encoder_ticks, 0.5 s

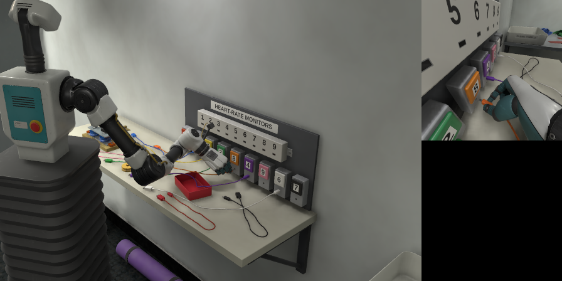R joints 1 34 85 -15 -85 138, 386 -596 915, 47 -33 -82, -58 -82 0, 0, tips 19 36 125, 17 56 126, 6 45 63, -10 43 55, -22 42 51. Torso joints 445. Base. Camera -1326 -928 1829, 89 21 -41, 24 -97 1
2058,2433,3020,1875,1083,3623,0,19,36,125,17,56,126,6,45,63,-10,43,55,-22,42,51,445,0,0,2048

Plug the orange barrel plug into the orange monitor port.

2068,2433,3008,1875,1095,3615,0,19,68,109,23,24,108,6,45,63,-11,42,56,-22,42,51,445,0,0,2048
